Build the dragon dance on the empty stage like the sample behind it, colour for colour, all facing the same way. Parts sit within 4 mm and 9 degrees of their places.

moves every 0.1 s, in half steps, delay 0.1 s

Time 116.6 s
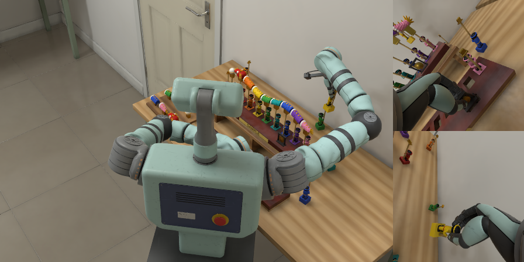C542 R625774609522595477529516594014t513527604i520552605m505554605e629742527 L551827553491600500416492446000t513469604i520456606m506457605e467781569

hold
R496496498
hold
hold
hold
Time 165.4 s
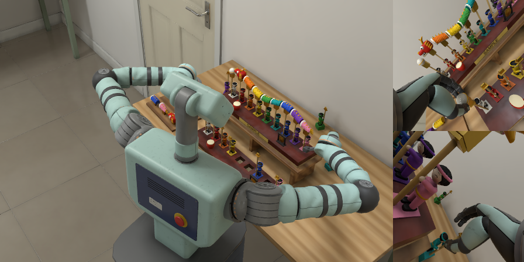C542 R625814578520594528538466586040t512513604i520565605m506565606e617763474 L507801624496600498420496440019t513476604i520445605m505445605e417750597

L499506497
L499506497
L499504497
hold
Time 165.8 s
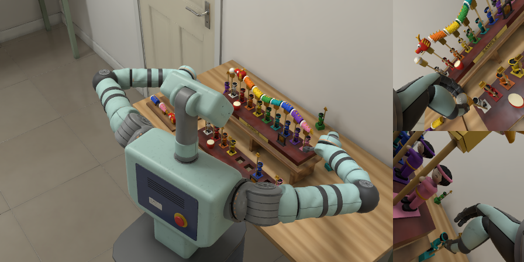C542 R625814578520594528538466586040t512513604i520565605m506565606e617763474 L507803624496600498420496440019t513476604i520445605m505445605e417751597

hold
hold
R507524503498498499500t500505500i500495500m500494500 L499498497t500495499i500503499m500502499
R516548509498494499500t500510500i500489500m500489500 L499500497t500499500i500501500m500501500
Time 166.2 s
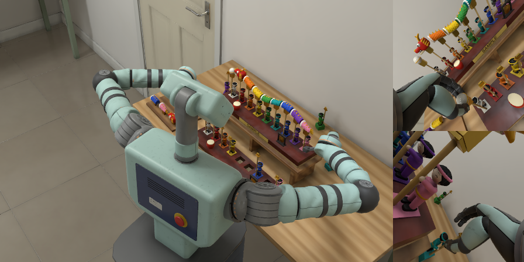C542 R626817579520594528537466586038t513514604i520565605m506564606e617764475 L507804624496600498420496440019t513476604i520445605m505445605e417751597

R515548511t500512500i500488500m500488500 Lt500501500i500499500m500499500
R509536509t500510500i500494500m500494500 L500496500t500501500i500498500m500498500
R505518504t500503500i500495499m500496499 L500480500t500502500i500497500m500497500
Rt500498500i500498500 L501464498501500498500t500502500i500497500m500497500
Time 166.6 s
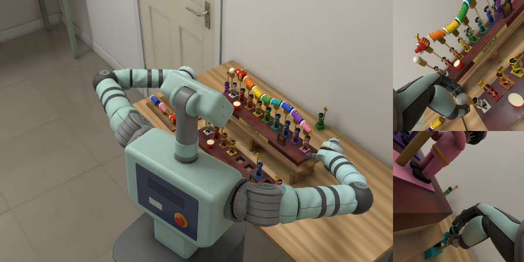C542 R628825581520594528536467587017t512525604i520554605m506554606e615769478 L507802624496600498420496440023t513478604i520443605m505443605e417751597

Rt501502499i499497499m499496499 L501454503507504490500t500508500i500492500m500492500
Rt501507498i499496499m499495498 L504456511514506480500
Rt501509497i499495498 L506466525521508468500
Rt501508498m500496498 L509478533526510459500
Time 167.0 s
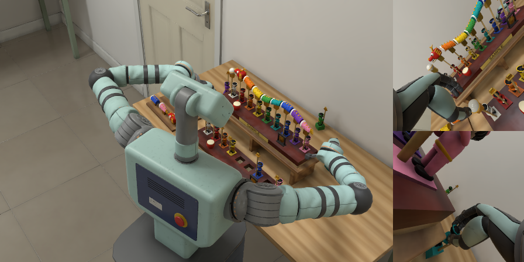C542 R628825581520594528535467587014t513525604i520552605m505552605e615769478 L509794628511599508419514443037t512485604i520435605m505436605e412748595

Rt501508498i499495499m500495499 L507492528522510466500m500499500
R499496497 L502504514514506480500
R504488491 L500506504505502489500
R510476478501504498500t501509498i500495499 L501500498502500496500
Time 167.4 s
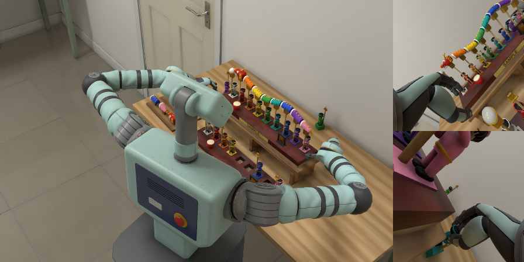C542 R628825580520594528536467587013t513525604i519551605m505550605e615768477 L510794633529594518420534450039t512486604i520435605m505435605e409751592

R517452457501510498500t500506499i500497500m500497499
R521430439500516500500i500497499e520452452
R514404440498522499500t500507498e518438451
R505382447499524497500t500509498e513434462
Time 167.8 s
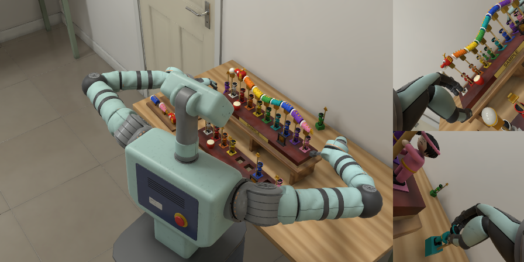C542 R633810570524594525545466583013t513525604i520551605m505550605e619759467 L510794632529594518420534450039t512486604i520435605m505435605e408751592

R494370460498524499500t500510497i499496499m500496498e508430473
R487368470498522499500e502430490
R482366476498522499500t500510497i499495499m500495498e498432499
R479366479500522500500e495436506
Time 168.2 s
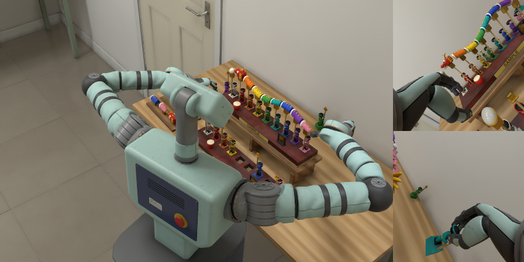C542 R631782562529593520558466574013t513526604i520551605m505550605e620744463 L510794632529594518420534450039t512486604i520435605m505435605e409751592

R477364483500520500500e493434510
R474366486499518502500e487434518
R471370491499518502500
R469384496500518500500t500508498
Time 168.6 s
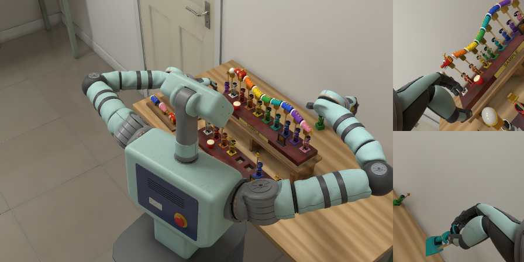C542 R625753559531594516569466564013t512526604i520551605m505550605e618730466 L510794632529594518420534450039t512486604i520435605m505435605e409751592

R465412508502516501500
R464446516502516501500t500507498
R471480515502512501500i500497499m500496499
R481502513502508501500t500506498m500497499
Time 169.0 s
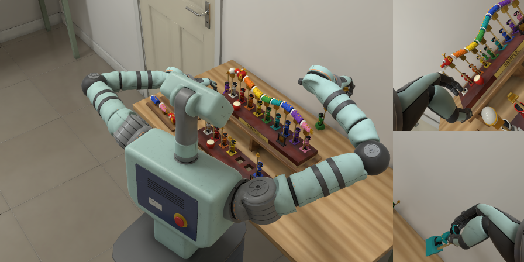C542 R618741562532594514576466556013t512525604i520550605m505550605e614722474 L510794633529594518420534450039t512486604i520435605m505435605e409751592

R490506507t500506499
Ri499498499
R500498496t500508498i499497499
Rt500507498i499498499
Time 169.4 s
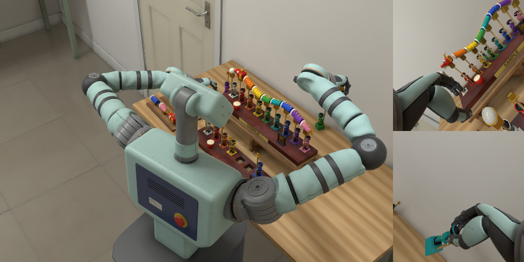C542 R617742564532594513577466554013t512525604i520550605m506550605e613721476 L510794632529594518420534450039t512486604i520435605m505435605e409751592

Rt500506499m500498499 L499494497
Rt500505499 L498478499
Rt500507499m500497499 L499454497
Rt500508498 L500426496
